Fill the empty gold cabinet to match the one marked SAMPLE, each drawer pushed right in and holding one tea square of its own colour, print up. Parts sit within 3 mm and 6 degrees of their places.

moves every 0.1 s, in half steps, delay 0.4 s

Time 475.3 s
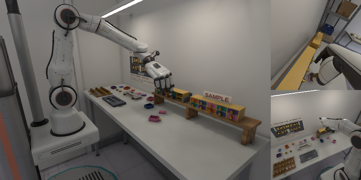C516 R542570466520597512554500416028t521532677i521601678m509562605r486557594l469555585e424469437

Ri501499500
R498498500
R488498497
R474498498500498500500
R456498523498494502500
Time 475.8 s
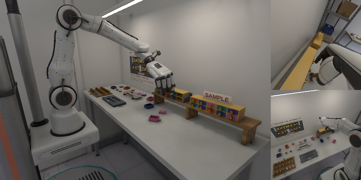C516 R544569467520597512553500415028t521532677i521601678m509562605r486557594l469555585e426470437

R443498553497492503500
R433500585497488505500i499500500
R429500607496486507500
R428502617494484507500
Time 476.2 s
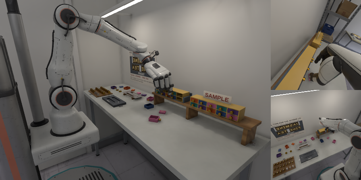C516 R540569468519597512554500416028t521532677i522601678m509562605r486557594l469555585e423469436

R428506617494484507500
R428514619496484509500
R428524619498484510500
R432532618496484507500
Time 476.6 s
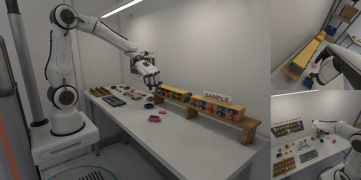C516 R525569487516598510561498421028t521532677i521601678m509562605r486557594l469555585e420469438

R440534620496484507500
R460534624496484507500
R480534623496484507500
R507534604498484508500
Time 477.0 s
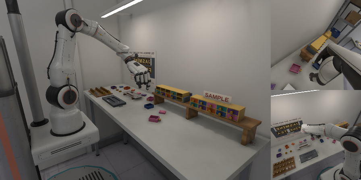C516 R510573513510599507570498429028t521532677i521601678m509562605r486557594l469555585e422471447

R529534580499484506500
R546534558497484503500
R550532540497484503500
R541528526500488502500
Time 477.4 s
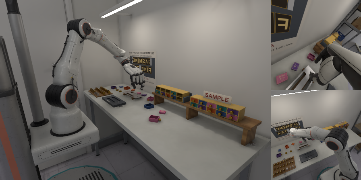C516 R503581539506600502578497437028t521532677i521601678m509562605r486557594l470555585e427478466

R527522514502492500500
R513512505
hold
R500498498
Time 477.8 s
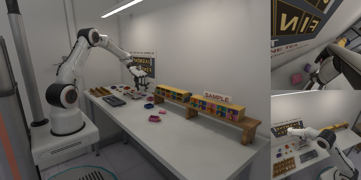C516 R512589551502600498584498446028t521532677i521601678m509562605r486557594l470555585e434488478

R500498498500500500500
R500498498
hold
hold
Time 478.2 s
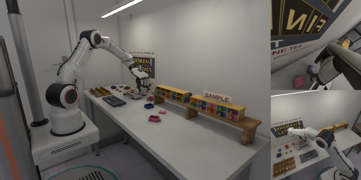C516 R514591553502600499586498448028t521532677i521601678m509562605r486557594l470555585e436491480

hold
hold
R500496498
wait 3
R499518496
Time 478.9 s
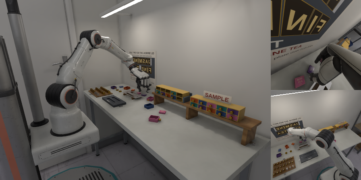C516 R514591553502600499585498448028t521532677i521601678m509562605r486557594l470555585e436491481

R497536493
R497538493
R498524498
R498512498
hold
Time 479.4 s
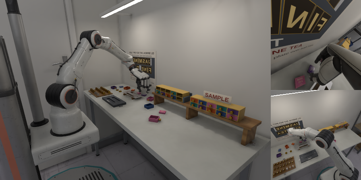C516 R514594552501600499586498448028t521532677i521601678m509562605r486557594l470555585e437491481

hold
Rt500502500i500496500
Rt500508500i500494500
Rt500505500i500494500
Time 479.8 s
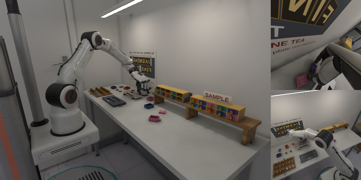C516 R514598552501600499586498448028t521532677i521601678m509562605r486557594l470555585e437492482

Rt501505500i500493500
Rt501505500i500494500
hold
Rt501503499i500496499
Rt501506498i501493498m500500497r500500497l501501497
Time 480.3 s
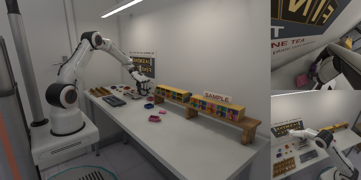C516 R514598552501600499586499448022t521536677i521597678m509562605r486557594l470555585e437492482

Rt501507498i501492498m500499495r500500496l501501496
Rt501509498i501492498r500500496
Rm500500495r500500496l501501496
Rt501509499m500500495r500500496
R501502496r500500496l501501497
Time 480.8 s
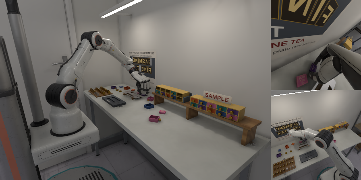C516 R514598552501600499586499448020t521536677i522593678m509562605r486557593l470555584e437492482

R501500496m500500496r500501496l500501497
R498490498m500500496r500501496l500501497
R496478501500494498500
R480466516500478498500m500501497r499501497l500501497
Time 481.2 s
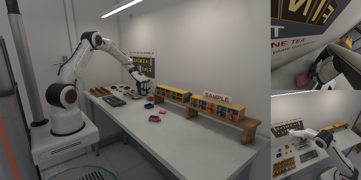C516 R514598552501600499586499448019t521536676i522592678m509561598r486557587l470557579e437492482

R461464534500460500500
R443472555500438500500
R429480568500422500500m500501498r500502499
R422482575500414500500
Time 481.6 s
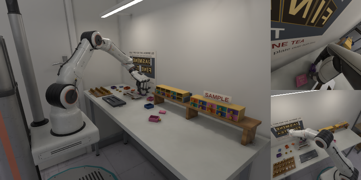C516 R514596553502600499586498450019t521537677i522592678m509561593r486558583l470558575e437491481

R421482576502412500500
R424486575504414501500
R424488573504416501500
R434490563503426503500
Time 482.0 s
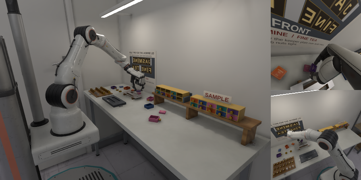C516 R502591564502600499600498491019t521537677i522592678m510563591r486559581l469559573e429485476

R444492555503436503500
R453492547505444503500
R456494541503450503500
R460494540503454503500
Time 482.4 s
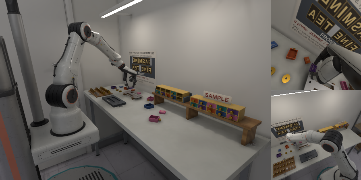C516 R485589581502600499584499554019t521537677i522592678m510563590r486560581l469559573e425481471

R460498540503456505500
R463498539503454505500
R461500538503454503500
R458500542503452503500
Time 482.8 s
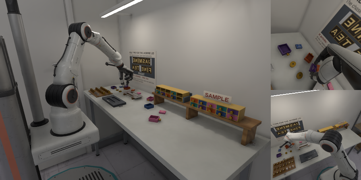C516 R474587592502600500553499585019t521537677i522592678m510563590r486560581l469559573e426482473

R453502545501448504500
R450504550501442504500
R445506553503440505500
R447506554503442505500
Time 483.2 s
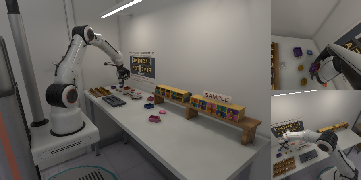C516 R465588601502600500521499598019t521537677i522592678m510563590r486560581l469559573e428485478

R450504548501444504500
R461502536501456504500
R474502523501472504500
R490500510502486502500
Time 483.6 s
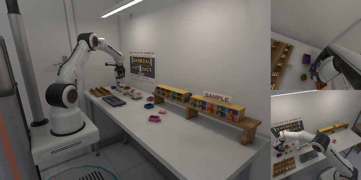C516 R454589613501600500478500598019t521537677i522592678m510563590r486560581l469559573e431495488

hold
R498496498
R500498498502502502500
R500498498
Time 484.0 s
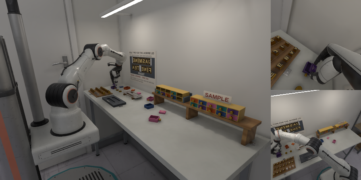C516 R446590621500600500447500585019t521537677i522592678m510563590r486560581l469559573e434510499

hold
R497498495
R492500492
R486504489500498498500
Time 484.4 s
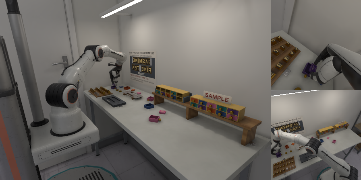C516 R445590622499600501446499584019t521537677i522592678m510563590r486560581l469559573e434511500

R488506489
R492508492
R495510495498500500500
R498506498t500506499i500495499
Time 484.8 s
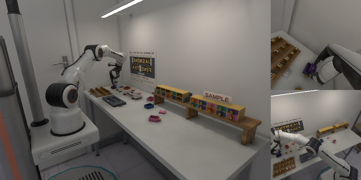C516 R445591621499600501446499584019t521537677i522592678m510563590r486560581l469559573e434510499

R498502498t500502500i500498500
R498500498t500499500i500501500
Rt500499500i500501500
Rt500498500i500502500
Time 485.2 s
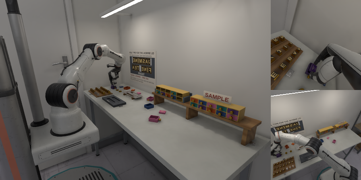C516 R443593620500600500446500584019t521537677i522592678m510563590r486560581l469559573e433508498

Rt500498500i500502500
Rt500495500i500507500m500499502r500499502l500499502
Ri500508500m500499507r500498506l500498505
Rm499499508r500499505
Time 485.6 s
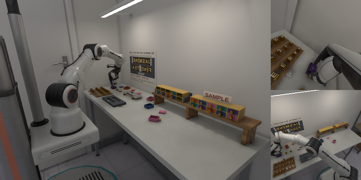C516 R443594620500600500446500584022t521535677i521594679m510563590r486560581l469559573e432509499

Rm499500509r500499503l501496505
Ri500500499m499500508r500497505l501497504
Rt501500499m500500503r500497505l501498504
Rm500500503
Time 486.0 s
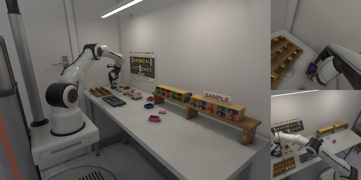C516 R443594620500600500446500584028t521531677i521600679m510562592r486559583l469558575e432509499

Rm500500503r500500503l501501502
Rr500501502l501501502
R500496498r500501502l500501502
R500494498r500501502
